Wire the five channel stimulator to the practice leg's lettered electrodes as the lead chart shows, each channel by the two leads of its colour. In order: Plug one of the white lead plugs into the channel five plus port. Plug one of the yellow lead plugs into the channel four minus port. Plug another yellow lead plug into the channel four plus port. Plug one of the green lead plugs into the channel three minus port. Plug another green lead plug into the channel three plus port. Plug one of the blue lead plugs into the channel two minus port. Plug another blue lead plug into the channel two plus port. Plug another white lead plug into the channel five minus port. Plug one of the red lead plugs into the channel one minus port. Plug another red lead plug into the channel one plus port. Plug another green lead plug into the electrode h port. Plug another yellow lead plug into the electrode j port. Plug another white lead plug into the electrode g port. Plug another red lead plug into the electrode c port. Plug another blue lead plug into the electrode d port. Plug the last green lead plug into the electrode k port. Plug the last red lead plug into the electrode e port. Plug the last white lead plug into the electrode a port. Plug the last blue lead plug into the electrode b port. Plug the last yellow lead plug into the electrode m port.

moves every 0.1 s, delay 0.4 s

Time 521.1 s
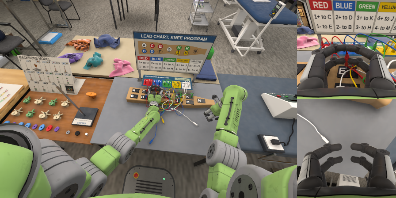C555 R603676335500600501598500521019t519482630i518517631m482518631r482482631e567615266 L515671396511500599599500489000t519505630i518495632m482491629r482510629e472630278

L510499489
L510499489
L509499488
L509498488
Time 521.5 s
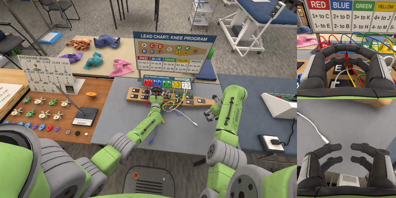C555 R603676335500600501598500521019t519482630i518517631m482518631r482482631e567615266 L518672394512500599599500488000t519505630i518495632m482491629r482510629e473630278

L507499489
L505499491
L502499494
L500498497
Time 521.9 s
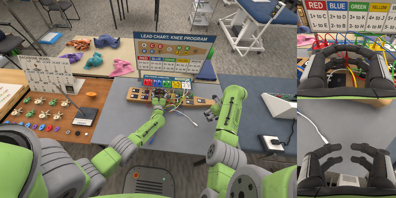C555 R603676335500600501598500521019t519482630i518517631m482518631r482482631e567615266 L522672389512500599599500488000t519505630i518495632m482491629r482510629e474630276

L495496503
L489494510
L485495514
L484497516
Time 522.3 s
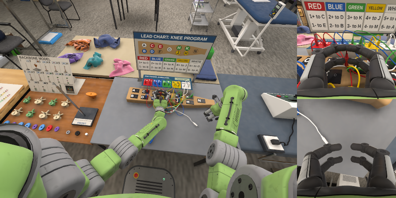C555 R603676335500600501598500521019t519482630i518517631m482518631r482482631e567615266 L524672386512500599599500488000t519505630i518495632m482491629r482510629e475630274

L489499514
L496500510
L499501504
L500500501
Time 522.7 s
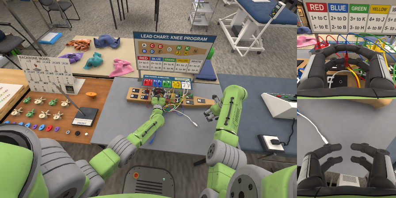C555 R603676335500600501598500521019t519482630i518517631m482518631r482482631e567615266 L520670391512500599599500488000t519505630i518495632m482491629r482510629e473630275

hold
hold
L499501498
L499502497
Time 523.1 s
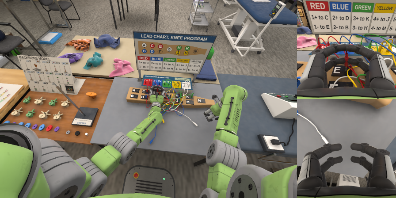C555 R603676335500600501598500521019t519482630i518517631m482518631r482482631e567615266 L518671395512500599599500488000t519505630i518495632m482491629r482510629e473630278

L503502496
L508500496
L511499496
L511499496
L510499495
